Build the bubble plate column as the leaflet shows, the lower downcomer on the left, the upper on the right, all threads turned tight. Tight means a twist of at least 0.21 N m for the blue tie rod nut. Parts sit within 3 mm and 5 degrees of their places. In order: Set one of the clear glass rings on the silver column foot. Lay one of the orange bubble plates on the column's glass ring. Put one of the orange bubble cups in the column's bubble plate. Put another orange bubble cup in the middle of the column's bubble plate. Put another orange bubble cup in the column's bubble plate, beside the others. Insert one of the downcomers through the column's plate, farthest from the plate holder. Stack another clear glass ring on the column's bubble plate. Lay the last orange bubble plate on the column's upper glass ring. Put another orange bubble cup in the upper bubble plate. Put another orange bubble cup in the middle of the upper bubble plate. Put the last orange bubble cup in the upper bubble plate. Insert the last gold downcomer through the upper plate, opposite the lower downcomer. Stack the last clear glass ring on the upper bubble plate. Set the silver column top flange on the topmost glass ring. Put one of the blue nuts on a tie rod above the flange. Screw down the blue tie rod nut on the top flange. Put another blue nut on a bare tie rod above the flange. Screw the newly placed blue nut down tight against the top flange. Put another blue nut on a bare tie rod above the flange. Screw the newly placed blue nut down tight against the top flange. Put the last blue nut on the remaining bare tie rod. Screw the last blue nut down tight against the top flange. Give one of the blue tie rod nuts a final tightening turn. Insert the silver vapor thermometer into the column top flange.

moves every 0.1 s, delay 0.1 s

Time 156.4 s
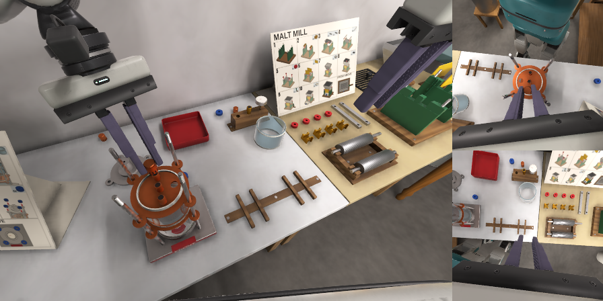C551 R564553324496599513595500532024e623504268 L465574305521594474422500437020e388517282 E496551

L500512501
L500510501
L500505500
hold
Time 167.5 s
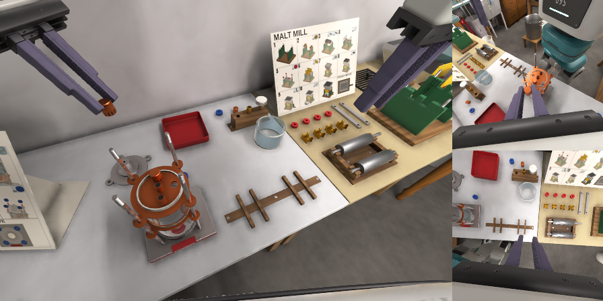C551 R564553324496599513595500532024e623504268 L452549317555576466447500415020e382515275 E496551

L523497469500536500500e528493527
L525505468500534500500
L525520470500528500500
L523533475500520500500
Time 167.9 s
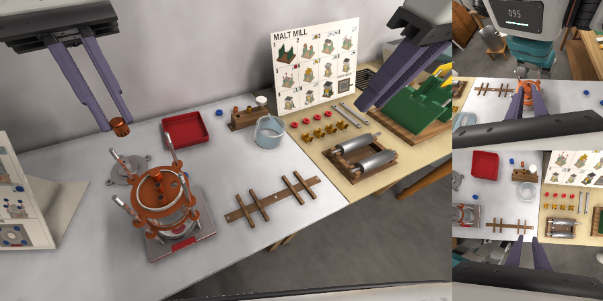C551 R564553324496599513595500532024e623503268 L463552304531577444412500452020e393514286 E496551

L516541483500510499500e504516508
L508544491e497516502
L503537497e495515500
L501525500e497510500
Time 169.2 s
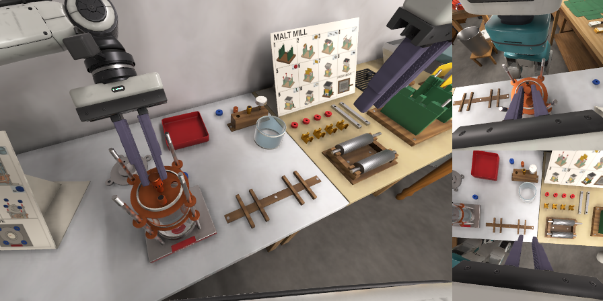C551 R564553324496599513595500532024e623504268 L467577299525577441408500460020e394525289 E496551

hold
L500500500
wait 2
L500503500
L500507500
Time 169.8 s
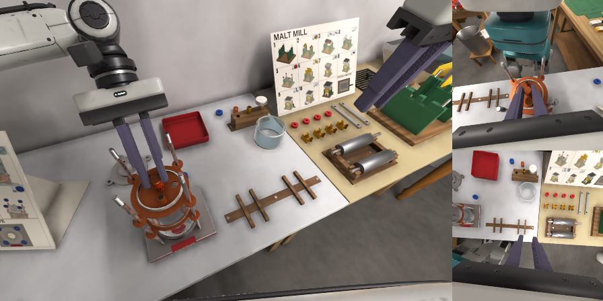C551 R564553324496599513595500532024e623504268 L467578299525577441408500460020e394525289 E496551

L500507500
L500505501
L500503501
hold
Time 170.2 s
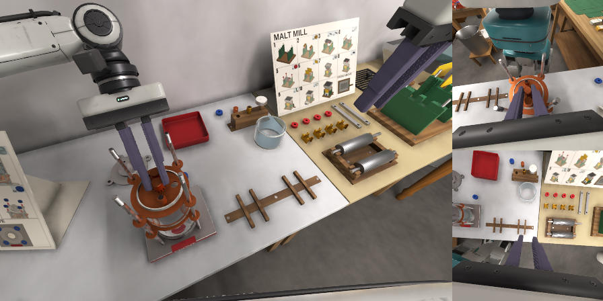C551 R564553324496599513595500532024e623504268 L467581299525577441408500460020e394527289 E496551

hold
L500500500500500500510
L500500500500500500509
hold
hold
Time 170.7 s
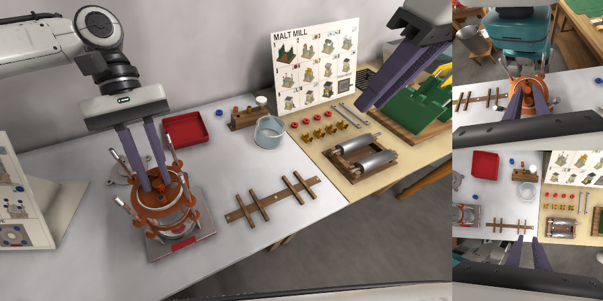C551 R564553324496599513595500532024e623504268 L467581299525577441408500460030e394527289 E496551

hold
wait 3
L500488500
L499474500e500487498
L497461501e501480497
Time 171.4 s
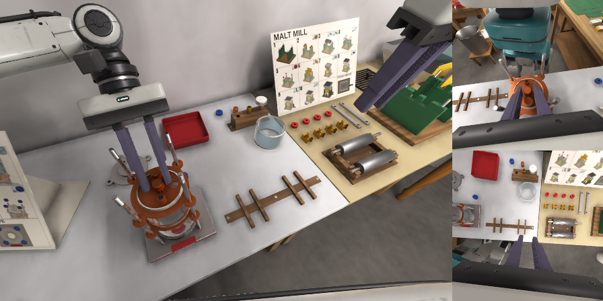C551 R564553324496599513595500532024e623504268 L467577299526577441408500460029e394524289 E496551

L493454502e500478495
L480455504500500500500
L468461507500498500500
L466473509501490501500
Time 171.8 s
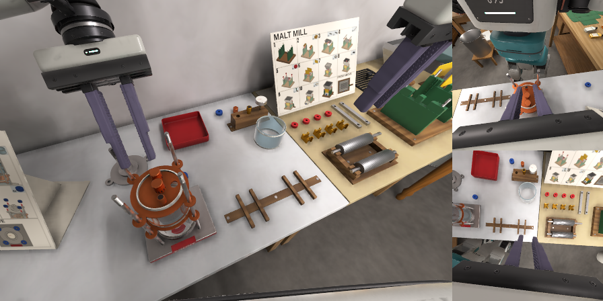C551 R564553324495599513595500532024e623504268 L461558301526577442409500459029e391516285 E496551

L471484510503480502500
L479492510505471504500e470495466
L486497509506466506500e471495463
L489500509505464507500e474498463
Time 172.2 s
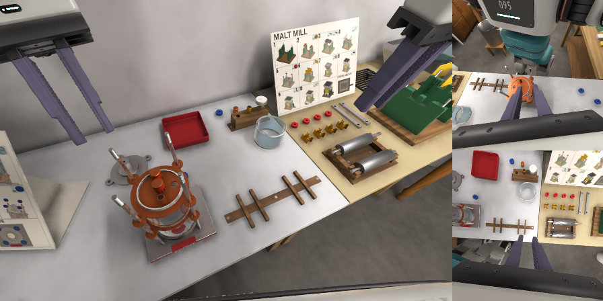C551 R564553324495599513595500532024e623504268 L450552305540581458428500430029e379514271 E496551

L489501509504463507500e478500464
L488501509503463507500e482501467
L488500508502463508500e486501471
L488500508501463508500e490499476
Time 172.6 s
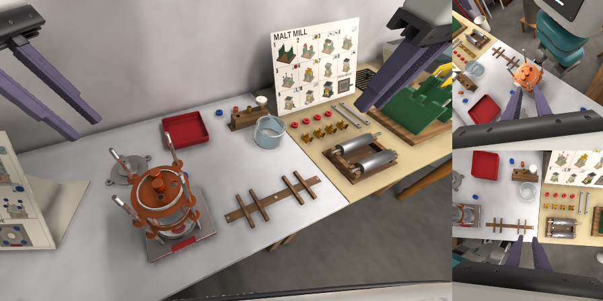C551 R564553324495599513595500532024e623504268 L445552309546588489477500403029e371515257 E496551

L487501508500463508500
L486501507498463508500
L486501506497464508500
L485501505496464508500
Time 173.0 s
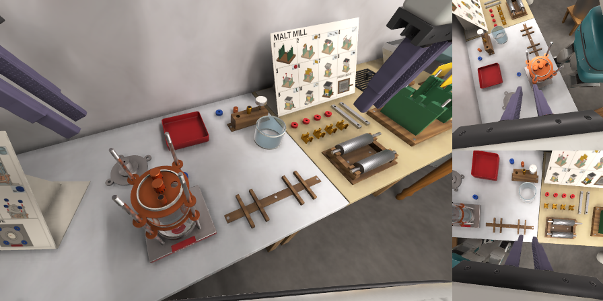C551 R564553324496599513595500532024e623504268 L439553312534593512533500406029e369514251 E496551

L485501504496463507500e504488499
L484501504495463506500e505486501
L483501503494463505500e506487504
L483501503493465504500
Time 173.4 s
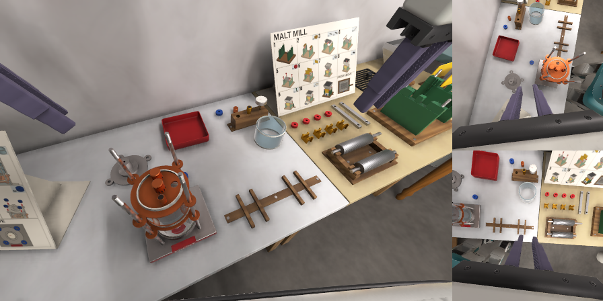C551 R564553324496599513595500532024e623504268 L432553314515597519578500438029e370509251 E496551

L484501502493468503500
L487500502495475502500
L490500501496484502500
L494500500498492501500
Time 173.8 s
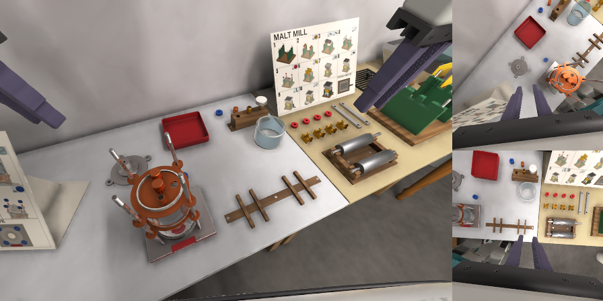C551 R564553324496599513595500532024e623504268 L425553315504599515597500476029e372506254 E496551

hold
hold
hold
B500500504
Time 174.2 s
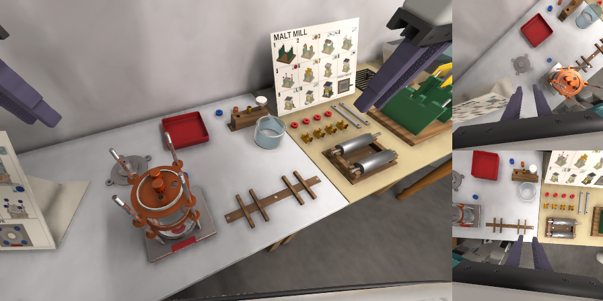C551 R564553324496599513595500532024e623504268 L424553315503599514598500481029e372506254 E496551

B500500516
B500500533
R498500500 B500500549
B500500559
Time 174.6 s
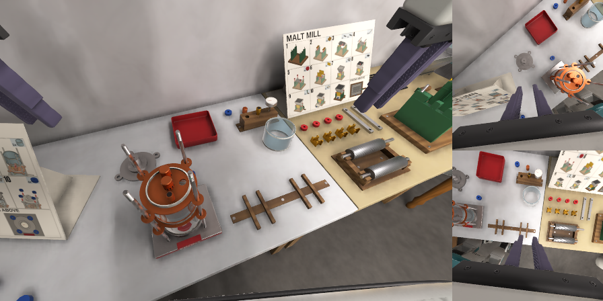C551 R563553324495599513595500532024e623504268 L424553315502599514598500481029e372506254 E496551

L499500499 B500500564
L499500499 B500500564
B500500559
B500500549
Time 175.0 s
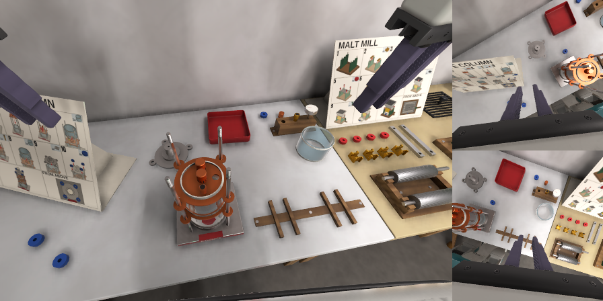C551 R563553324496599513595500532024e623503269 L424553315503599514598500481029e372506253 E496551

B500500535
R501500500 B500500518
L502500501
R502500500
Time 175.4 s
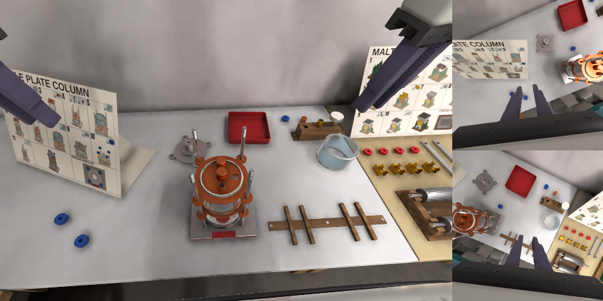C551 R563553324496599513595500532024e623503269 L424553315503599514598500480029e372506253 E496551

hold
hold
hold
hold
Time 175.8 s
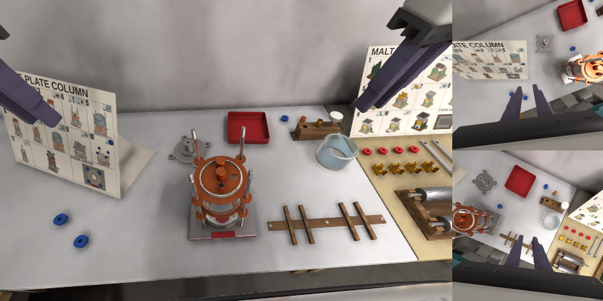C551 R564553324496599513595500532024e623504268 L425553315503599514598500481029e372506254 E496551

R500501502500500500515
R502507510500501500500
R504515520501503500500
R505524532502505501500
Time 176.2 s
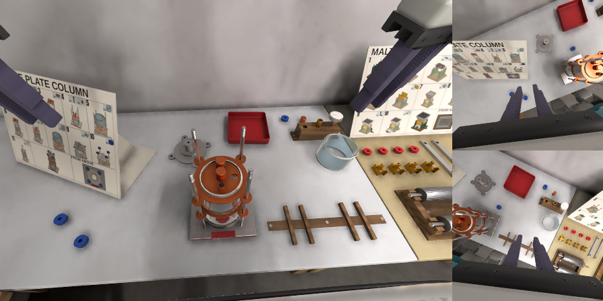C551 R565557329496599514595500530039e622505270 L425553315503599514598500481029e372506254 E496551

R506531542503506501500
R508534547503508501500e491506518
R508535549504509501500e489505519
R508535549505510500500
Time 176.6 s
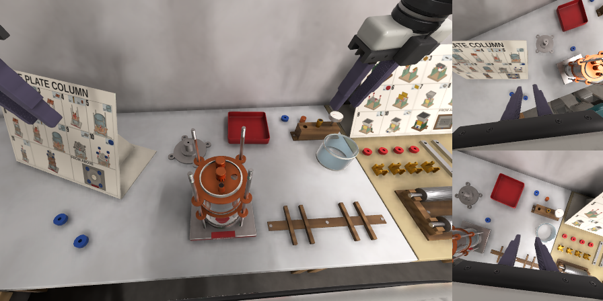C551 R568571348496598518598501519039e618507278 L425553315503599514598500481029e372506254 E496551

R508535549506511500500
R509535550506512501500
R509534550506512501500e482513524
R508534550506511500500e478512525
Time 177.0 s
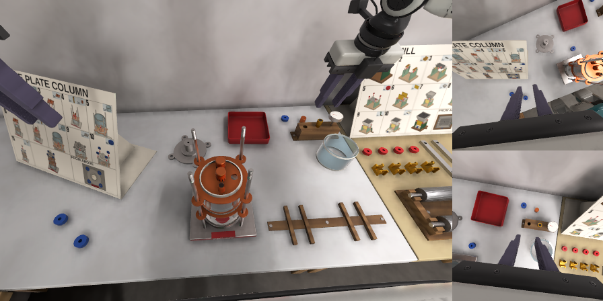C551 R572587370499597524600500502039e611513289 L425553315502599514598500481029e372506254 E496551

R508535550506511500500e475516526
R508536549505510500500e471521527
R508537547505509499500
R507538537505508499500
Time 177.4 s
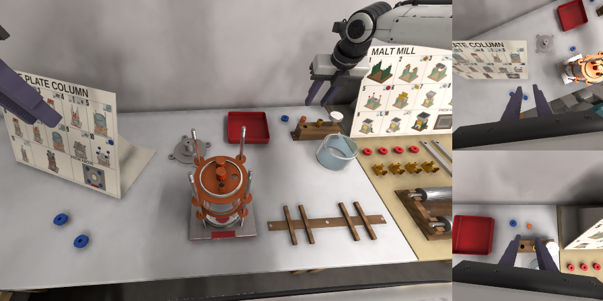C551 R576603391504595530599500487039e598522301 L425553315502599514598500481029e372506254 E496551

R504539525504506500500
R502533514503504500500
R501524506
R500512502502501500500
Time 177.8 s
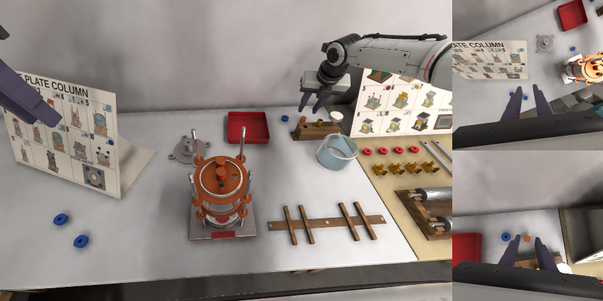C551 R577617397506594532598500481039e591532306 L425553315503599514598500481029e372506254 E496551

hold
hold
hold
R500509501
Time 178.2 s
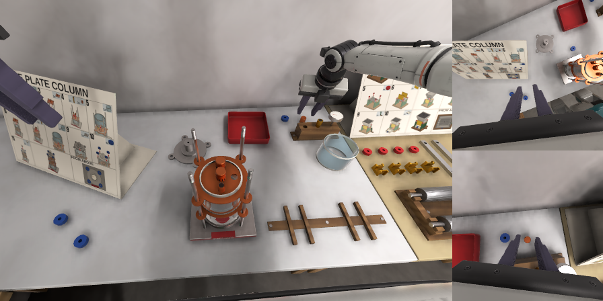C551 R577618398506594534598501480039e592533306 L425553315503599514598500481029e372506254 E496551

R500519501
R500521501
R500517500
R500510500
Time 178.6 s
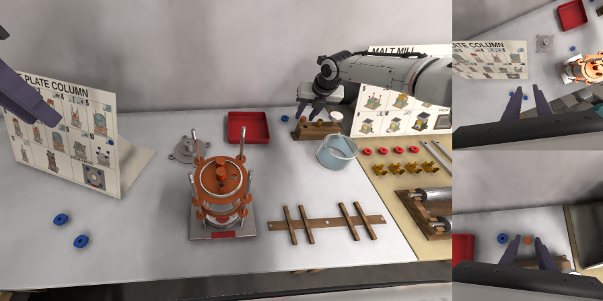C551 R577626398506594533598500480039e590538306 L425553315503599514598500481029e372506254 E496551

hold
hold
R500500499500500499476
hold
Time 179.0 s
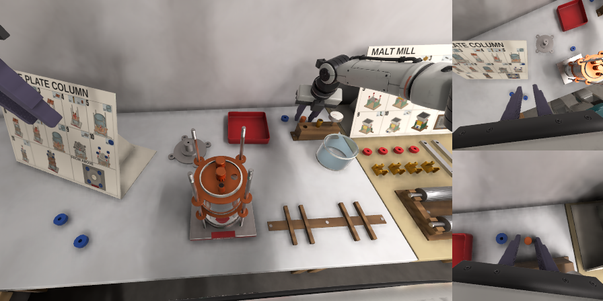C551 R577627398507594534598500480039e590538307 L425553315503599514598500481029e372506254 E496551

R500500500
hold
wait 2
R500500500500500500494
Re499497500
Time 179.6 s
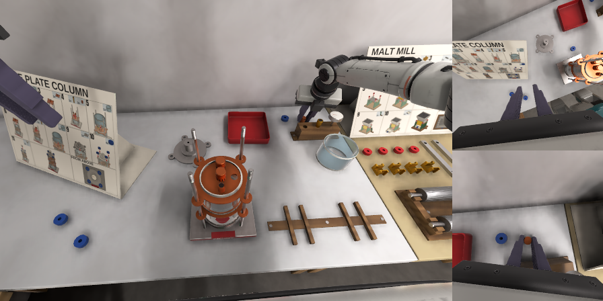C551 R577627398507594534598500480020e590538307 L425553315503599514598500481029e372506254 E496551

hold
hold
hold
R499487500
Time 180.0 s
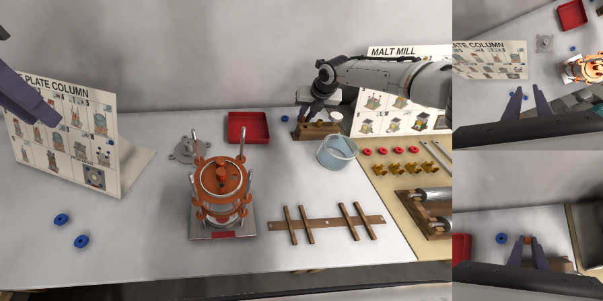C551 R577627398507594534598500480020e589538307 L425553315503599514598500481029e372506254 E496551

R498474498
R494463491
R487459483499499501500e515467491
R479460473499498500500
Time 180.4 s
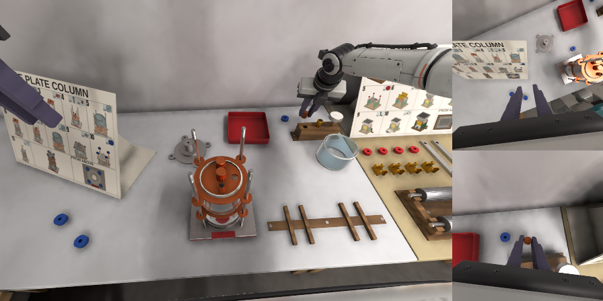C551 R575615395507594534598500480020e595527304 L425553315503599514598500481029e372506254 E496551

R472463464499497500500
R468465460499497500500
R467466459499497500500
R467466459499496500500
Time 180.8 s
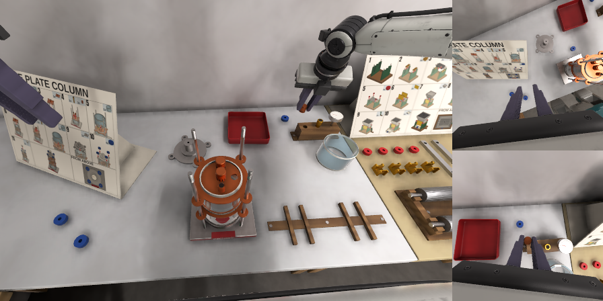C551 R562598380506594534599500485020e601514297 L425553315503599514598500481029e372506254 E496551

R467466458499496501500e505475487
R467466458499496501500
R467466459499496500500
R467467459499496500500
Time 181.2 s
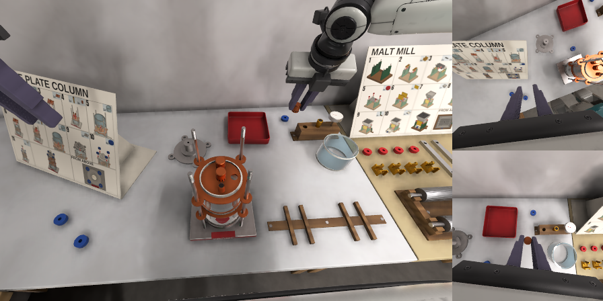C551 R548583362503594535600500491020e603504292 L425553315503599514598500481029e372506254 E496551

R467467459499496500500e492477492
R466466459499496500500e488475492
R466465458499496500500
R466466458498496500500
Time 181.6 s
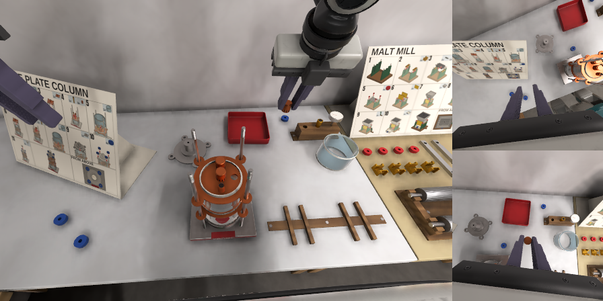C551 R533568344501594535600500497020e599493288 L425553315503599514598500481029e372506254 E496551

R466467458499497500500
R465472457499497500500
R463478455499496500500e475476493
R461489453e471477494
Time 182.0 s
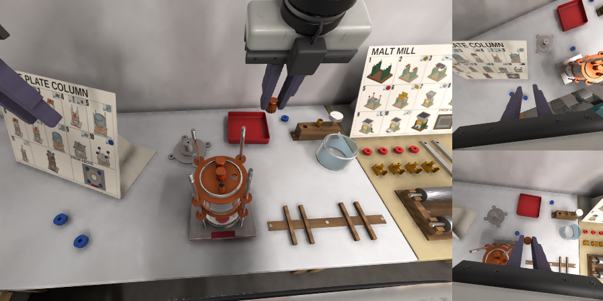C551 R518555325500594535600500502020e590483285 L425553315503599514598500481029e372506254 E496551

R461501452499497501500e467481496
R465513456
R470522463499498501500
R478534474
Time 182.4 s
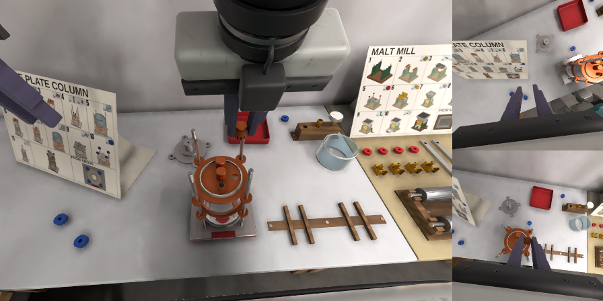C551 R503556306499594535600500505020e575476284 L425553315502599514598500481029e372506254 E496551

R487541484
R494536493
R498525497e488503505
R500513499
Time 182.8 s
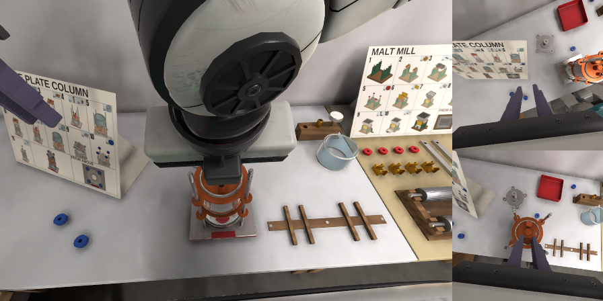C551 R497572300498594534600500506020e566478288 L425553315503599514598500481029e372506254 E496551

hold
hold
R500500500
R500501500
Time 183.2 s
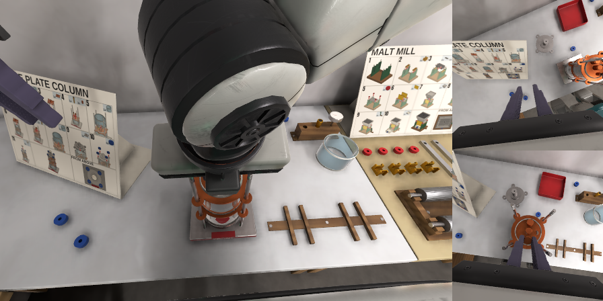C551 R497574300498594534600501506020e566478288 L425553315503599514598500481029e372506254 E496551

R500506500
R500511500500500499500
R500512500
R500510499
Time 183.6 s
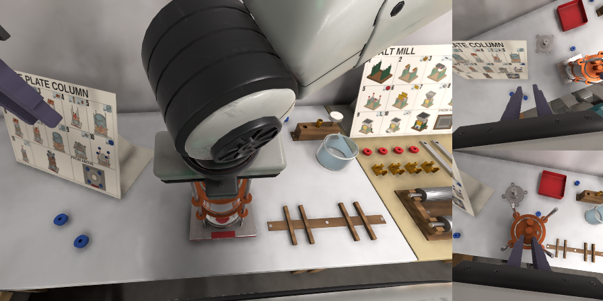C551 R497578300498594534600500506020e564479290 L425553315503599514598500481029e372506254 E496551

hold
R500501500
hold
hold
R500504500
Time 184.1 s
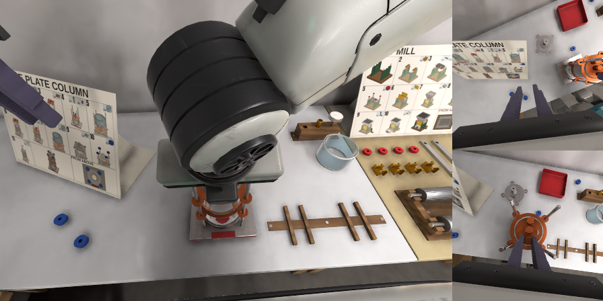C551 R497579300498594534600500506020e563480290 L425553315503599514598500481029e372506254 E496551

R500507500
R500507500
R501505500
R501503500
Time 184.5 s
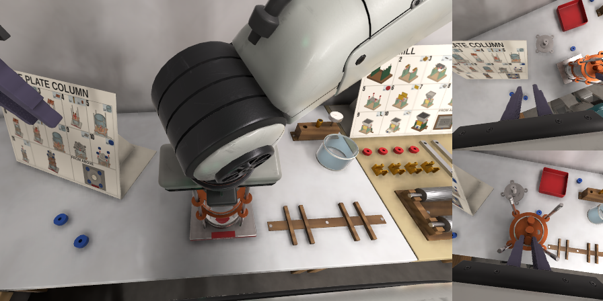C551 R498582300498594534600500506020e562480291 L425553315503599514598500481029e372506254 E496551

hold
hold
R500501500500500500510
R500501500500500500509
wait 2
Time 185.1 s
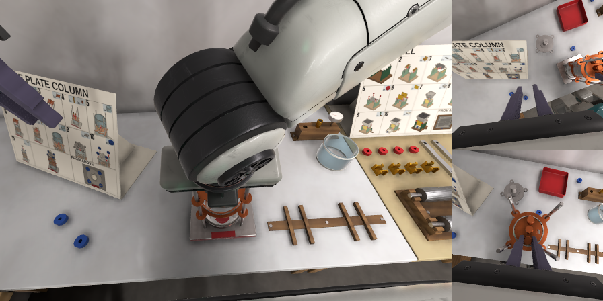C551 R498582300498594534600500506030e562481291 L425553315503599514598500481029e372506254 E496551

hold
hold
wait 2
R500487500
R500473500
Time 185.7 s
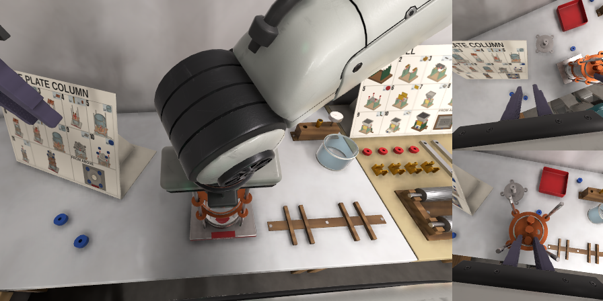C551 R498580300498594534600500506029e563480290 L425553315503599514598500481029e372506254 E496551

R500460500
R501451501e519488484
R504453504e520490485
R508461508e520496490
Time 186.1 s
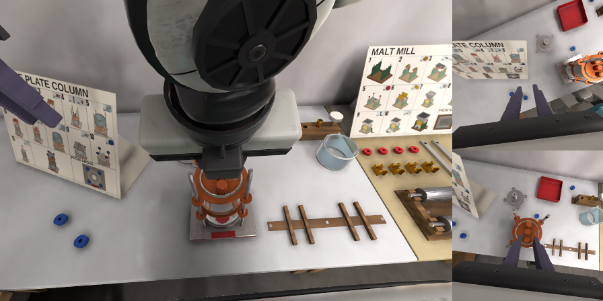C551 R498561300498594534600500506029e571476285 L425553315503599514598500481029e372506254 E496551

R518475518e525503496
R527488528e532509500
R536498536e538516502
R542504541500501500505e540521502
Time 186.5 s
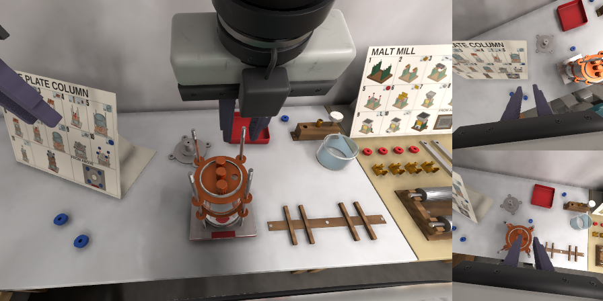C551 R510554311498594534600500506029e585479284 L425553315503599514598500481029e372506254 E496551

R544511543500505500500e536522502
R543516542499510499500e527520502
R542521540499515499500e519518503
R541524538498519500500e513516505
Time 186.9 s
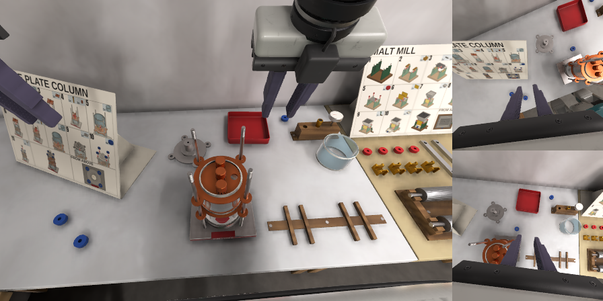C551 R529560330502595532600500492034e598489285 L425553315503599514598500481029e372506254 E496551

R541524537498523500500
R541525537498525500500
R540525536497527501500
R539524536497528501500
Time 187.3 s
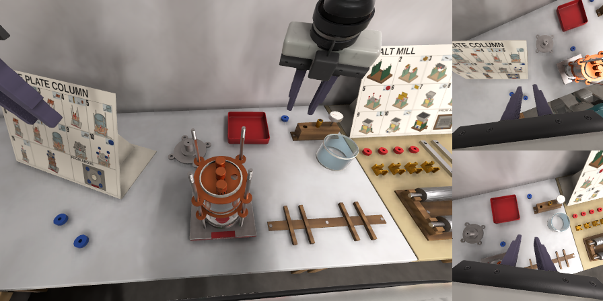C551 R547571346511596524590500457034e601496288 L425553315503599514598500481029e372506254 E496551

R539524536498528501500e496513511
R538524536498527501500e494513512
R537524536499527502500e495520515
R537525537499526502500e496528516
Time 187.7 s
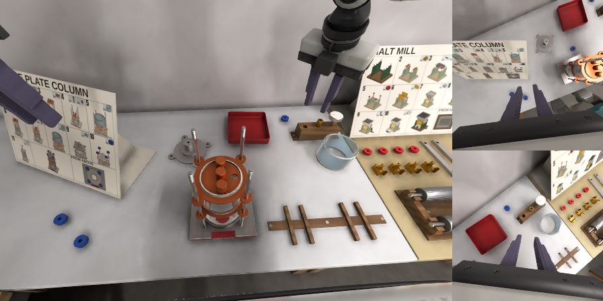C551 R564582361517598514565499424034e600504294 L425553315503599514598500481029e372506254 E496551

R538526537499524502500e492528516
R536527535500521502500e487525517
R527530528501517502500e487523515
R518534520501512501500
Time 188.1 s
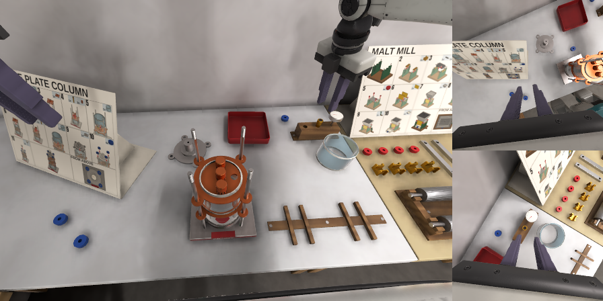C551 R580594375517598506537499407034e595516302 L425553315503599514598500481029e372506254 E496551

R509531511501507500500
R502524505
R499513502501500500500
R499504501
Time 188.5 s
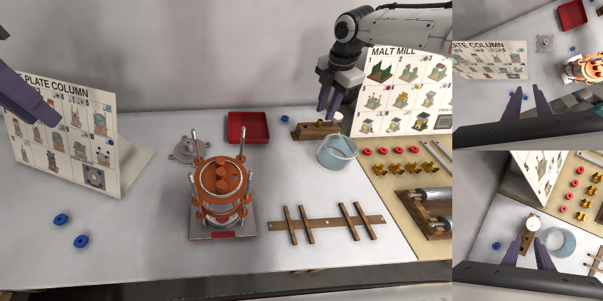C551 R583605378517598505531499405034e592522304 L425553315503599514598500481029e372506254 E496551

hold
hold
R500508500
R499516501
R499518501
